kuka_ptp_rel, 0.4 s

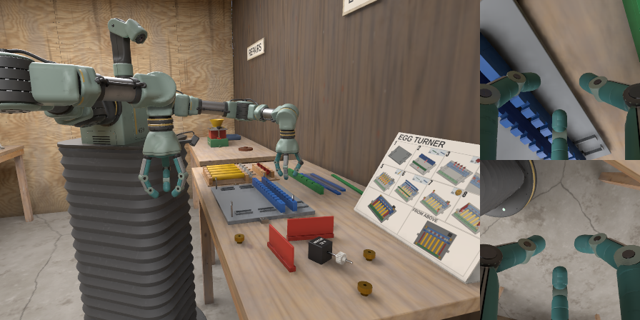R joints 109 67 -106 136 -116 104 -81, 340 -297 164, 0 0 -100, 43 -90 0, 37, tips 0 -26 146, 23 13 147, -23 13 147. L joints 81 40 -84 82 -132 107 39, 565 261 73, 0 0 -100, 86 51 1, 47, tips 0 32 147, 27 -16 147, -27 -16 147. Torso joints 410. Base. Camera 728 -919 387, -29 93 -21, 96 29 -2

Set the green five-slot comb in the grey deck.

R: GRIP(36.4)
L: PTP_REL {A1 1.52, A2 1.41, A3 -1.38, A4 -15.58, A5 3.55, A6 -2.25, A7 -15.79}
L: GRIP(47.1)
